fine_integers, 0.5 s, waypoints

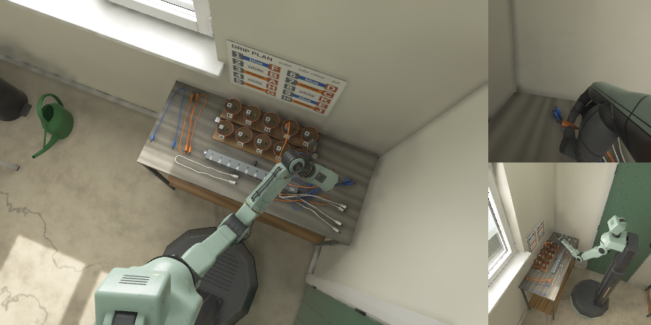R 651 -357 82, 34 -22 -92, -30 -95 11, 1, tips 22 41 128, 25 68 130, 8 54 76, -14 52 67. Base. Camera 231 -148 1519, 22 10 -97, 38 -92 0
65111,-35724,8174,28887,-4133,5596,94,2203,4078,12834,2486,6759,13050,845,5406,7591,-1353,5164,6742,0,0,0

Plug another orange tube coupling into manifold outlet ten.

65436,-34927,14383,27891,978,5558,27,2360,4958,12447,2627,5875,12594,845,5386,7652,-1351,5168,6733,-2,0,-2
